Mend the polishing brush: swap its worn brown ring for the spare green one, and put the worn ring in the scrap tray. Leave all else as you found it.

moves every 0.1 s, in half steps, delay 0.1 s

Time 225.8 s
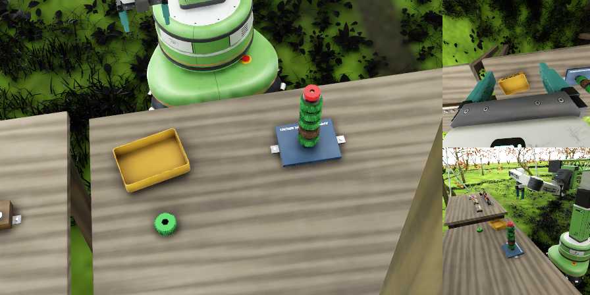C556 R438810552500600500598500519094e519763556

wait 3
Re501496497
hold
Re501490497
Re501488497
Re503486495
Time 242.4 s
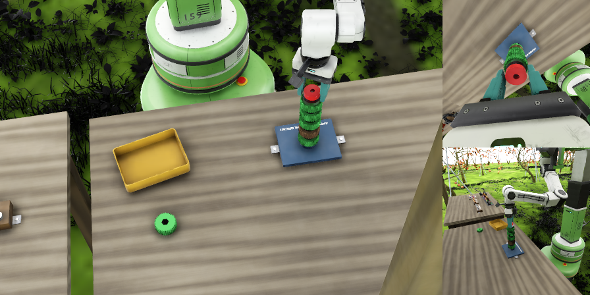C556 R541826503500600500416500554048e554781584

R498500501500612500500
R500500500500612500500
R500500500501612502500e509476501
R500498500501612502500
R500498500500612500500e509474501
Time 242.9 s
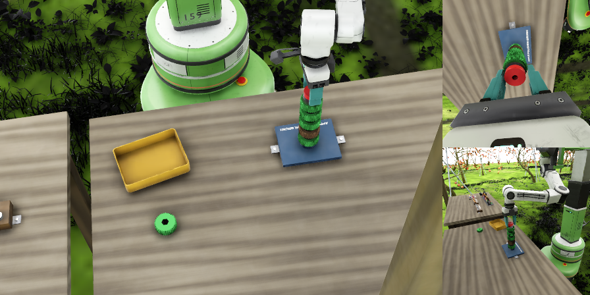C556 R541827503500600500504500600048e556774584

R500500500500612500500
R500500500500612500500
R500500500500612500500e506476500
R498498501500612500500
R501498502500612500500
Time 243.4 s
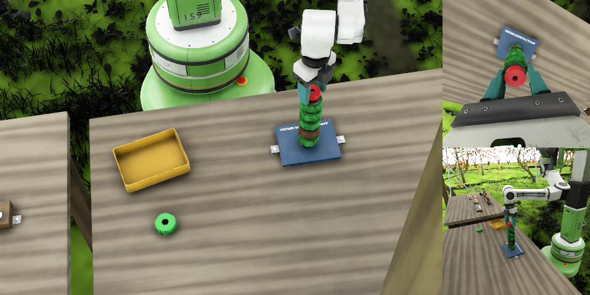C556 R541827503500600500588500548048e558768584

R500500500500612500500e504482499
R500498500500612500500
R498498501500612500500
R500500500500612500500e503488501
R500500500500612500500
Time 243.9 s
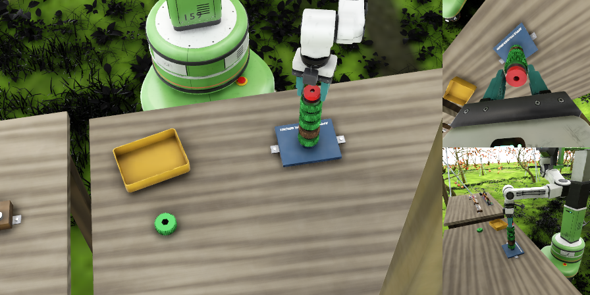C556 R541827503500600500586500448048e559765584

R500500500500610500500e503480497
R500500500500610500500
R501498502500612500500
R498498501500612500500
R500498500500612500500e502486499
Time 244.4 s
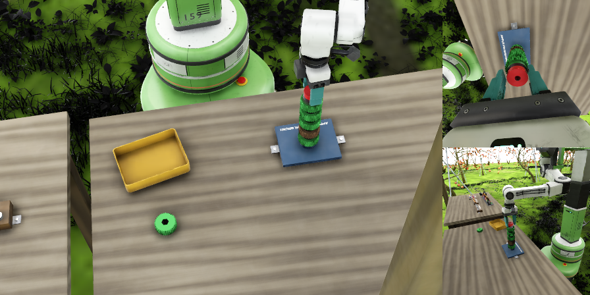C556 R541827503500600500499500400048e559761583

R500500500500612500500
R500500500500612500500
R498500501500612500500
R500498500500612500500
R500498500500604500500
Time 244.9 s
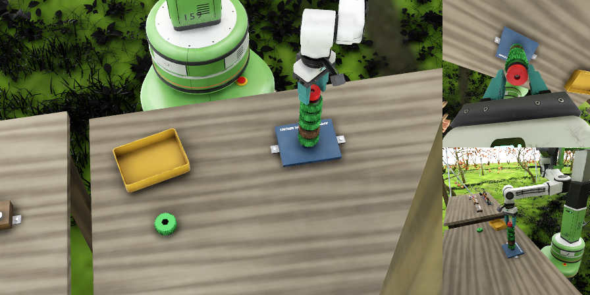C556 R541827503500600500414500450048e560760583

R500500500500566500500
hold
R500500500500504500500
R500498500500500500484
hold
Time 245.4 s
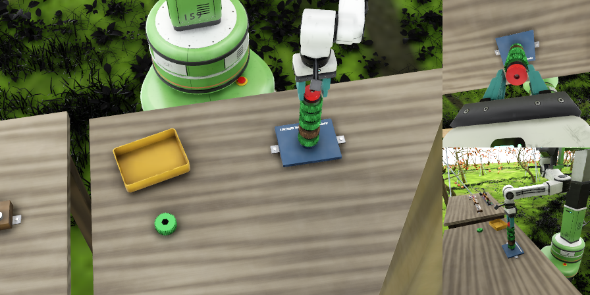C556 R541826503500600500401500487048e560759583

hold
hold
hold
R501500502500500500500
R503500501500492500500
R503500501500454500500
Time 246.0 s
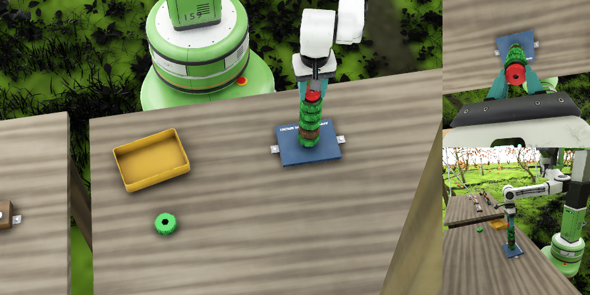C556 R540826503500600500401500485038e560760583

R503500501500412500492e499502498
R503500501500392500500
R503500501500386500500
R503500501500386500500
R503500503500386500500e499510503
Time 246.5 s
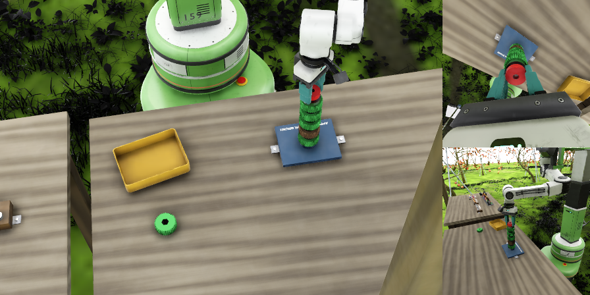C556 R540826503500600500452500412038e559762583

R505500503500386500500
R505500503500386500500
R506500504500386500500e499510504
R504500505500386500500
R504500505500386500500
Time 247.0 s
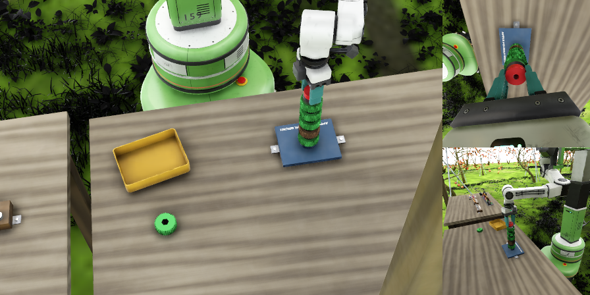C556 R540826502500600500551500414038e559765583

R504500507500386500500
R504500507500386500500e498514507
R504500507502386499500e498514507
R502500508502386499500e497516505
R502500508502386499500e497516505
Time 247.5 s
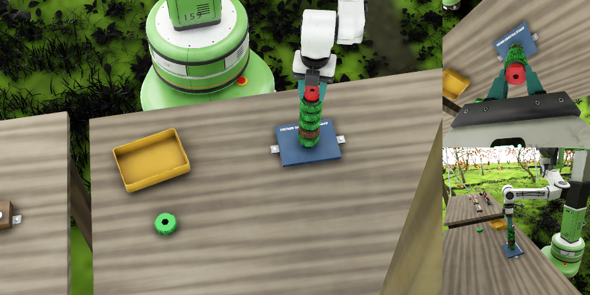C556 R540826502500600499600500500038e558770583

R503500510502386499500
R501500508502386499500
R501500508502386499500e494522502
R501500508502386499500e494520502
R499500509503386501500e492522502
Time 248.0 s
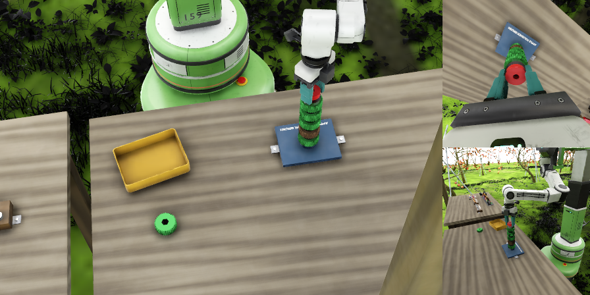C556 R541826502500600499550501586038e556775584

R498500507503386501500e492524501
R498500507503386501500
R497500505501386502500e496512501
R497500505501388502500e501498502
R499500504501388502510
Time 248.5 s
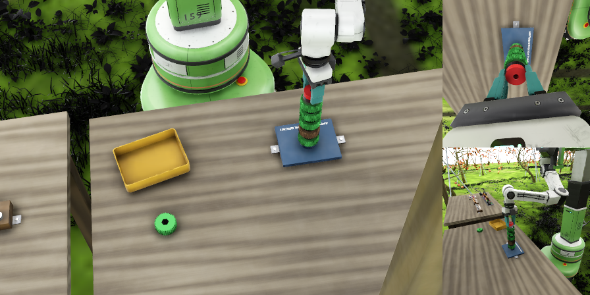C556 R541826503501600500451501587038e555779584

R499500503501386502509e491522499
R499500503501394502500
R499500503501434502500
R498500501501476502500
R500498500500496500500
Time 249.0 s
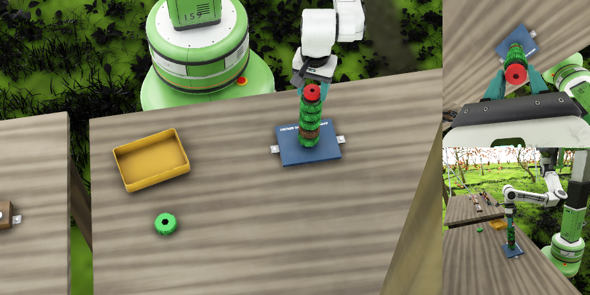C556 R541826503500600500406500534048e553784583

hold
hold
R500500500500500500500
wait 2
R498500501500546500500
R498500501500592500500e511474503
R500498500500610500500
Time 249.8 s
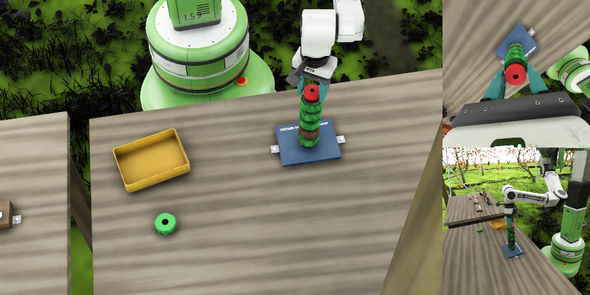C556 R541826503500600500422500562047e554781583

R500498500500612500500
R500500500500612500500e509476503
R501498502500612500500
R501498502501612502500e509474503
R500500500501612502500
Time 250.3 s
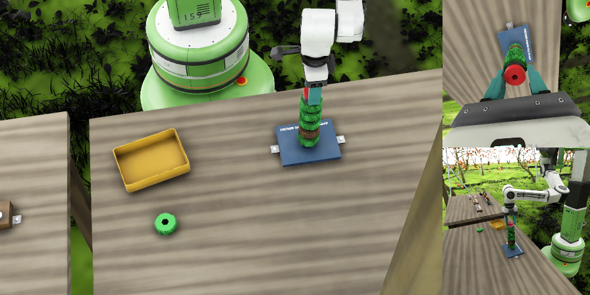C556 R541826503500600500514500599047e556775584

R500500500500612500500e508474498
R498500501500612500500
R500498500500612500500
R500498500500612500500e505482503
R500498500500612500500
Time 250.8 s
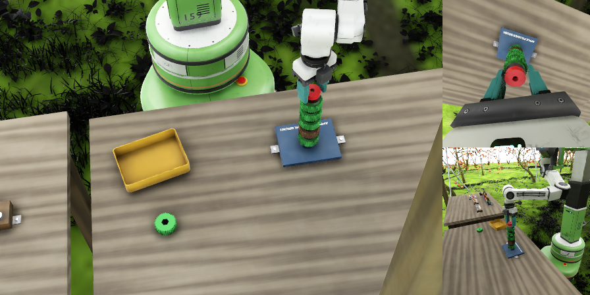C556 R541826503500600500592500538047e558769584

R500500500500612500500e504482499
R500500500500612500500
R500498500500612500500e504480499
R498498501500612500500
R500498500500610500500
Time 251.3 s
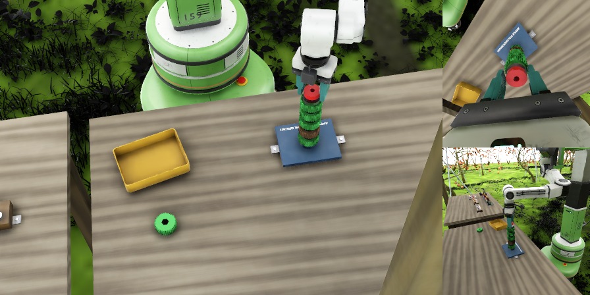C556 R541826503500600500580500440047e559764583

R501500502500612500500e503488501
R500500500500612500500
R500500500500612500500e503482495
R498500501500612500500
R500498500500612500500
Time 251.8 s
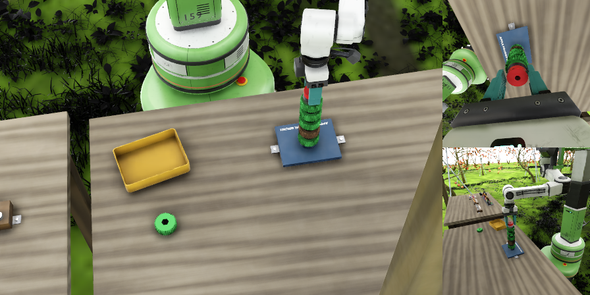C556 R541826503500600500489500401047e559761583

R500498500500612500500e501486497
R500500500500612500500e500496500
R500500500500612500500
R500500500501612502500
R501498502500604500500
